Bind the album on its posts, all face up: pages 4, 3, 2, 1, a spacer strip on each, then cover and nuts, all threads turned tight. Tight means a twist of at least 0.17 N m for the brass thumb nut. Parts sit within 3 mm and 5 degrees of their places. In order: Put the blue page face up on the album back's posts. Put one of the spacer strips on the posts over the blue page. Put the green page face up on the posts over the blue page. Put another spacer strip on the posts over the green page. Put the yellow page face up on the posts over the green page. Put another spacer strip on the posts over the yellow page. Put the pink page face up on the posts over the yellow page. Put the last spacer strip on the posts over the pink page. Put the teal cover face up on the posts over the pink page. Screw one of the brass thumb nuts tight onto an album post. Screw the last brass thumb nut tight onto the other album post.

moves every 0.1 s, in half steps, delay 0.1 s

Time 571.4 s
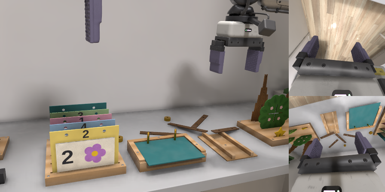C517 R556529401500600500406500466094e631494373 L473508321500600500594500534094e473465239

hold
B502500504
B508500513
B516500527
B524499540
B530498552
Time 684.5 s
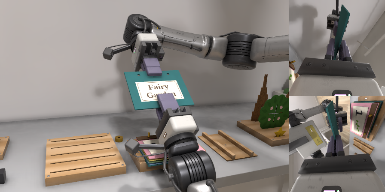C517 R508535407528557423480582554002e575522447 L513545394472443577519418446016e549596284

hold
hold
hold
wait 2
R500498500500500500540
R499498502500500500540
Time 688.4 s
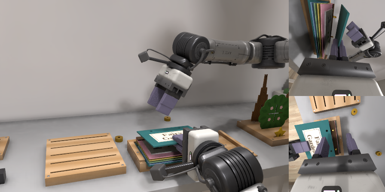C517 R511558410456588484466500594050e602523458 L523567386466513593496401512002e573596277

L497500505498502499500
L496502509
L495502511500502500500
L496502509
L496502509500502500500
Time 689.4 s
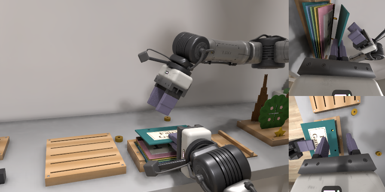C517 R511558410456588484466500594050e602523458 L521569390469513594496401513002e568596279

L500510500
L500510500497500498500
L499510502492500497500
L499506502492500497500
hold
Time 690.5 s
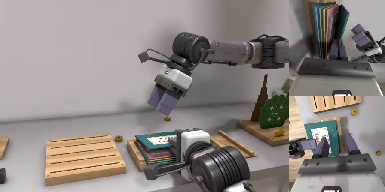C517 R511558410456588484466500594050e602523458 L521571391469518593494402517002e570596281

L503500507
L500500503500498500500
hold
hold
L499500502500500500511
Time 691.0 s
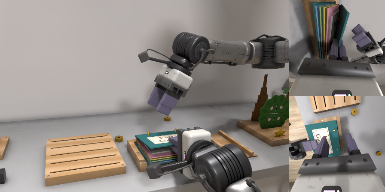C517 R511558410456588484466500594050e602523458 L522572391467518593494402517002e572595282

hold
hold
hold
hold
hold
hold
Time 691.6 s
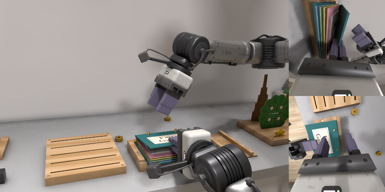C517 R511558410456588484466500594050e602523458 L522572391467518593494402517008e572595282

hold
R502500501 L501498498
R505504513501488498500 L505496486
R509510529505474493500 L510496473
R513518547508458489500 L515496462
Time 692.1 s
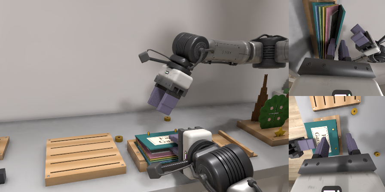C517 R512559413460590481457499590050e603523458 L523571389467518593494402517013e573595280

R517522562510446485500 L515494454
R520522571510440485500 L504486446506500502500
R521522574513438485500 L487476439511500505500
R519524573517436487500 L457470437519500508500e445506426
R518524572517436490500 L433468439529500511500e417504421
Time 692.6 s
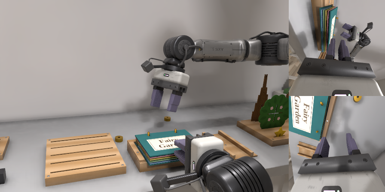C517 R517565431484596477417500556050e605520459 L521566374467510594497400509013e570596265

R517524576517436493500 L421466439533500512500e406498418
R519524577519436494500 L423468440533500512500e409490418
R519522577521436495500 L425470439532500513500e409480420
R517522576521438498500 L424470438532498513500e412472424
R516522573519440501500 L421470439532498511500
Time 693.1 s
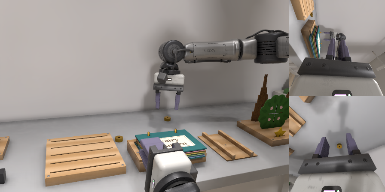C517 R522571452499599489400499501050e604519459 L500558358467478592508402479013e545592244

R515520568518444503500 L429472442532500511500
R512516553516456502500 L445478453525500510500
R508510537512470501500 L460484466517498507500
R503504520504484501500 L480490483
L495498497504500501500
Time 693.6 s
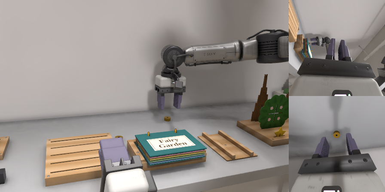C517 R525575464500600500406500466050e606518460 L487552347469459586514409461013e532585233

L502500501
hold
hold
hold
R500522507500500500490
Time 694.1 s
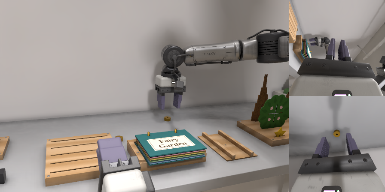C517 R525575464500600500406500466050e606518460 L487552347469458585514409460013e531585233

R499542512
R499546509
R498538503
R499534502
R499530502
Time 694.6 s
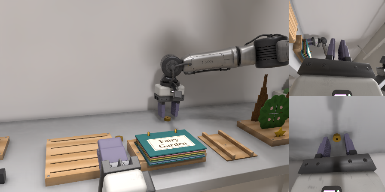C517 R524585466500600499406500466040e604523458 L487552347469458585514409460013e531585233

R500518500
hold
hold
hold
R500500500500500500475
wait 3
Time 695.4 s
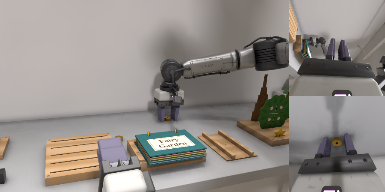C517 R524587466500600500406500466040e604524458 L487553347469458585514409460013e531585233

hold
hold
hold
hold
R498490499
R499470494500496500490
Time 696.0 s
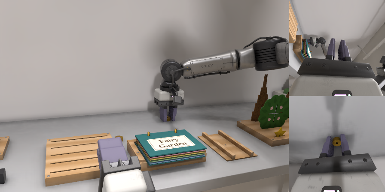C517 R524587466500600500406500466023e604524458 L487553347469458585514409460013e531585233

R498452482502484501500
R497444459502466501500
R494442437501450498500
R491446423500440497500e489474502
R492460415498436499500e483478500
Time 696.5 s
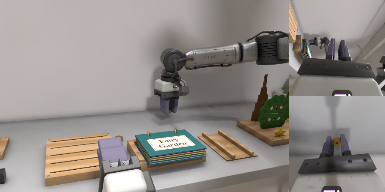C517 R523574456500600501419500441023e604518459 L487553347469458585514409460013e531585233

R493478414498434499500
R495494415500434500500
R492498415500434500500
R492500415498436499500
R492500415498436499500
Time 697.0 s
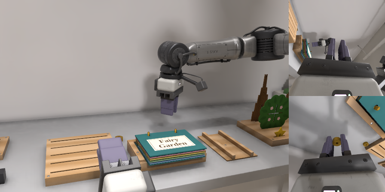C517 R521570433500600501468501405023e598517458 L487553347469458585514409460013e531585233

R492500418500436500500
R493500421500438500500
R495500432500448500500
R496500450500462500500
R497500473500478500500
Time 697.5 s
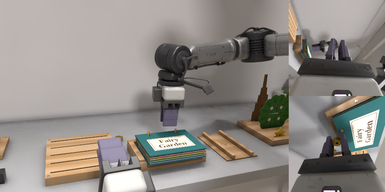C517 R519570413500600501521501402023e588518455 L487552347469458585514409460013e531585233

R500500490
hold
hold
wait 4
R502500501
R506500502
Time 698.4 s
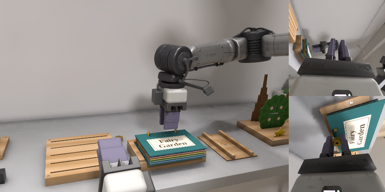C517 R519570411500600501527501404023e588518454 L487553347469458585514409460013e531585233

R510502503498498499500
R512502504
R512502504
R510500503
R510500503
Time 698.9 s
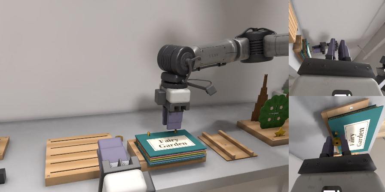C517 R522571411500600500528500404023e590518455 L487553347469458585514409460013e531585233

R512500504
R512502504
R509504504
R504508501
R503510500
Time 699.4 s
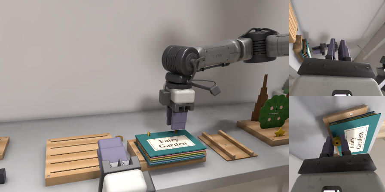C517 R525571412500600500528500404023e593518456 L487553347469458585514409460013e531585233

R500510500
R500510500
R500508500
R500504500
hold
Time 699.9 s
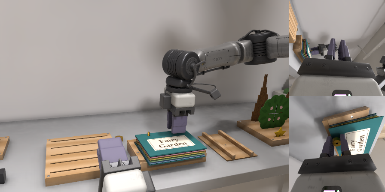C517 R525574412500600500528500404022e593519456 L487553347469458585514409460013e531585233

hold
R498500499500546500500
R498500499500592500500e502502501
R500500500500612500500
R500500500500612500500
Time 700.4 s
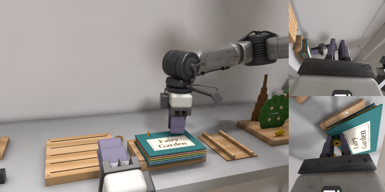C517 R525574412500600500486500401022e593520456 L487553347469458585514409460013e531585233

R500500500500614500500
R500500500500614500500
R500502500500612500500
R500502500500612500500
R500502500500614500500
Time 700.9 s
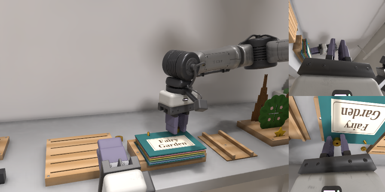C517 R525574412500600500408500462022e594524455 L487552347469458585514409460013e531585233

R500502500500614500500
R500502500500614500500
R500502500500612500500
R500502500498614499500
R502502501498614499500e502510497
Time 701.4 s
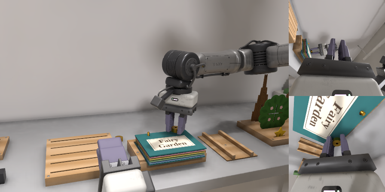C517 R524574412500600500420500560022e594529454 L487552347469458585514409460013e531585233

R500502500500614500500
R500502500500612500500
R500502500498612499500
R500502500498614499500
R500502500500614500500
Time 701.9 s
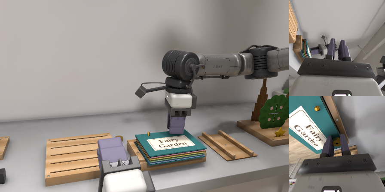C517 R524574412500600500511500599022e595533453 L487553347469458585514409460013e531585233

R500502500500614500500
R500502500500612500500
R500502500500612500500
R501502498498612499500e502516494
R501502498498614499500
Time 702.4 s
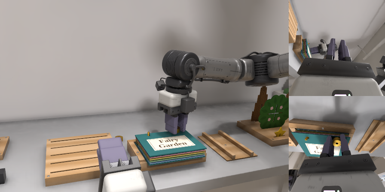C517 R524574412500600500591500541022e596538451 L487553347469458585514409460013e531585233

R501502498500614500500
R501502498500612500500
R500502500498612499500
R498502499498606499500
R498502499500568500500
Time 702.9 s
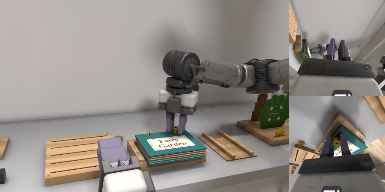C517 R525574412500600500582500442022e596544449 L487553347469458585514409460013e531585233

R498502499500524500500
hold
R498502499500500500500
hold
R500500497
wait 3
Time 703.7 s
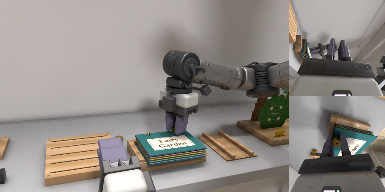C517 R525574412500600500569500427022e596544448 L487553348469458585514409460013e531585233

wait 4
R500500497500500500510
R500502497500504500500
R498502499500500500500
R498502499500460500500
R498502496500414500500
R500500497500390500500
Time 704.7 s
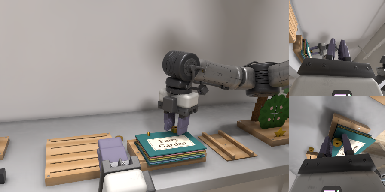C517 R525574412500600500587500450032e596543449 L487553347469458585514409460013e531585233

R499498502500386500500
R499498502500386500500
R497500500500386500500
R500502500500384500500
R500500500500386500500
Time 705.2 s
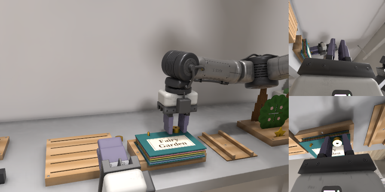C517 R524574412500600500586500550032e595537452 L487552347469458585514409460013e531585233

R501500498500386500500
R498500499499386502500
R498500499500386500500
R501500498500386500500
R501500498500386500500
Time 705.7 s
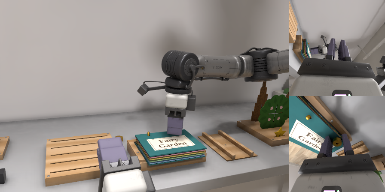C517 R524574412500600500500500600032e594532453 L487552347469458585514409460013e531585233

R502500501500386500500
R500500500500384500500e500478507
R500500500500384500500
R500500500500386500500
R502500501500386500500
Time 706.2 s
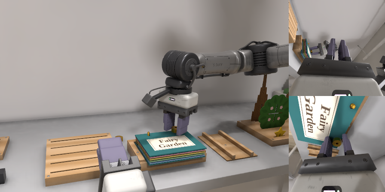C517 R524574412500600500413500549032e594527454 L487552347469458585514409460013e531585233

R500500500500386500500
R500500500500386500500
R500500500500384500500
R500500500498384499500
R500500500498386499500
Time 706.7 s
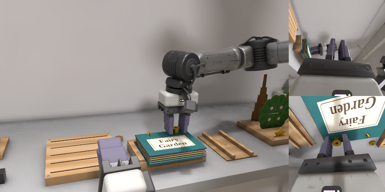C517 R525574412500600500414500449032e594524455 L487552347469458585514409460013e531585233

R500500500500386500500
R500500500500386500500e499482504
R500498500500384500500
R500500500500386500500
R500500500499392502500
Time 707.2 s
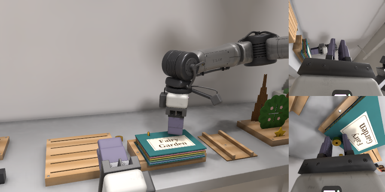C517 R525574412500600500501500400032e593520456 L487552347469458585514409460013e531585233

R500500500500432500500
R500500500500474500500
hold
hold
R500500500500506500482
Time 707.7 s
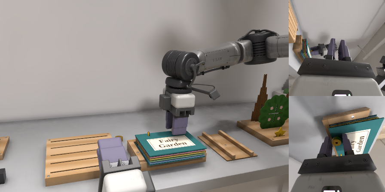C517 R524574412500600499532499405032e593519456 L487552347469458585514409460013e531585233

R500500500500516500500
R500500500500552500500
R500500500500590500500
R500502500500610500500
R500502500500612500500e501508498
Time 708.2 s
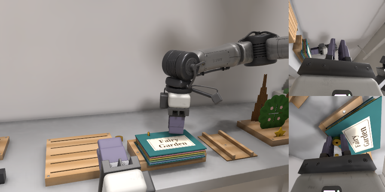C517 R524574412500600499475499403022e593521456 L487552347469458585514409460013e531585233

R500502500500612500500
R500502500500614500500
R500502500500614500500
R500502500500612500490
R500502500500612500500
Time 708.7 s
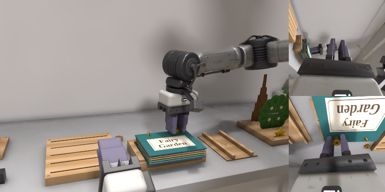C517 R525574412500600500404500472022e594524455 L487553347469458585514409460013e531585233

R500502500500614500500
R500502500500614500500
R498502499500614500500e500510497
R498502499500614500500
R498502499500614500500
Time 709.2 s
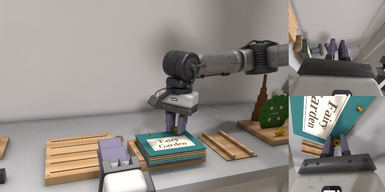C517 R525574412500600500427500569022e594528454 L487553347469458585514409460013e531585233

R500502500500614500500
R500502500500612500500
R500502500500612500500
R500502500500614500500
R500502500500614500500
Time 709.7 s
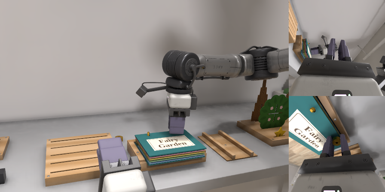C517 R525574412500600500522499598022e595533453 L487553347469458585514409460013e531585233

R500502500500614500500
R500502500500614500500e501514496
R500502500500614500500
R500502500500612500500
R500502500500612500500
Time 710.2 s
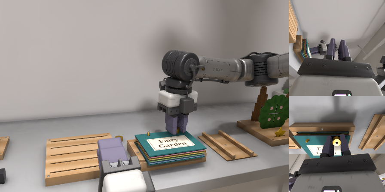C517 R525574412501600500595499530022e595538451 L487553347469458585514409460013e531585233

R500502500500614500500
R500502500500614500500
R500502500500612500500
R500502500500606500500
R502502501500568500500
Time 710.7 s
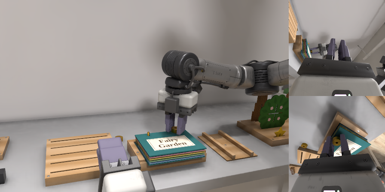C517 R524574412500600500576499435022e595544448 L487552347469458585514409460013e531585233

R500502500500526500500
hold
hold
R500500497500500500500
hold
hold
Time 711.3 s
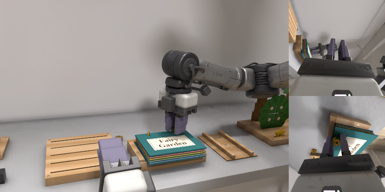C517 R524574412500600499568499427022e595545448 L487553348469458585514409460013e531585233

hold
R500502497500504500510
R500502500502500501500
R500502500502460501500
R501502498500414500500
R502500497500390500500
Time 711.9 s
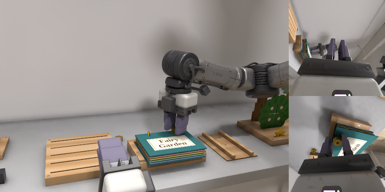C517 R524574412500600499580499441032e596543449 L487553348469458585514409460013e531585233

R500498500502386501500
R499500502502384501500
R500500500500384500500
R502500501501386498500
R500500500500386500500
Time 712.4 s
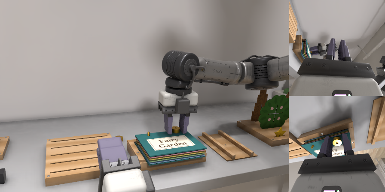C517 R525574412500600500592500540032e595537451 L487552347469458585514409460013e531585233

R500502500500386500500
R500500500500386500500
R500500500500384500500
R500500500500384500500e499474509
R500502500500386500500
